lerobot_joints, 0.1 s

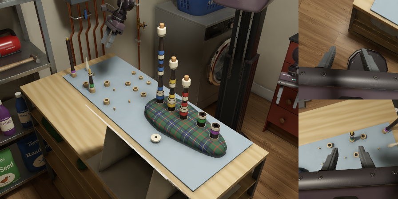R joints 106 85 -126 110 -44 -28 128, 501 -453 271, 51 -22 -83, -38 -92 0, 45. L joints 63 98 -126 130 -9 -38 100, 260 351 141, 34 6 -94, 18 -98 0, 56. Torso joints 929. Base. Camera 1388 502 903, -63 -49 -60, -61 79 0
{"right_j1.pos": 106.2, "right_j2.pos": 85.3, "right_j3.pos": -126.4, "right_j4.pos": 109.7, "right_j5.pos": -44.2, "right_j6.pos": -28.5, "right_j7.pos": 127.6, "right_grip.pos": 41, "left_j1.pos": 62.6, "left_j2.pos": 97.7, "left_j3.pos": -125.7, "left_j4.pos": 130.5, "left_j5.pos": -8.6, "left_j6.pos": -37.9, "left_j7.pos": 99.9, "left_grip.pos": 51, "t1.pos": 929.2, "forward.pos": 0.0, "left.pos": 0.0, "turn_left.pos": 0.0}

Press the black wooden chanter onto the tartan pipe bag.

{"right_j1.pos": 100.8, "right_j2.pos": 84.3, "right_j3.pos": -128.0, "right_j4.pos": 103.2, "right_j5.pos": -34.7, "right_j6.pos": -30.6, "right_j7.pos": 128.3, "right_grip.pos": 41, "left_j1.pos": 62.6, "left_j2.pos": 97.7, "left_j3.pos": -125.7, "left_j4.pos": 130.5, "left_j5.pos": -8.5, "left_j6.pos": -37.9, "left_j7.pos": 99.9, "left_grip.pos": 51, "t1.pos": 929.2, "forward.pos": 0.0, "left.pos": -0.1, "turn_left.pos": 0.0}
